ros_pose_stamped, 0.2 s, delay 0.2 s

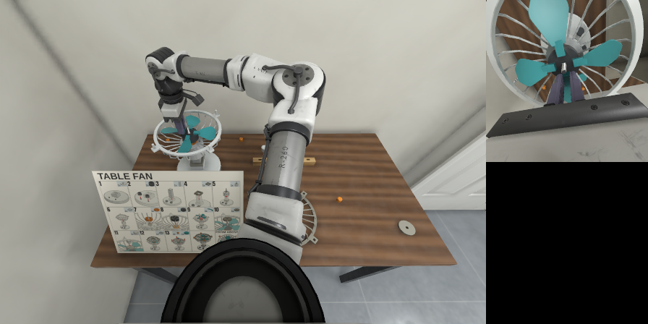R 758 215 241, 1 4 -100, -100 2 -1, 13. Base. Head 0 52. Camera 246 0 697, 62 0 -78, 0 -100 0
pose: {position: {x: 0.7575, y: 0.2154, z: 0.2412}, orientation: {x: -0.699, y: 0.715, z: 0.010, w: 0.015}}
gripper: {position: 0.0127}
base: {forward: 0.0000, left: 0.0000, turn_left: 0.000}
head: {pan: -0.001, tilt: 0.900}

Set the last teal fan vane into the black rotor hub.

pose: {position: {x: 0.7575, y: 0.2153, z: 0.2314}, orientation: {x: -0.699, y: 0.715, z: 0.010, w: 0.015}}
gripper: {position: 0.0000}
head: {pan: -0.003, tilt: 0.898}
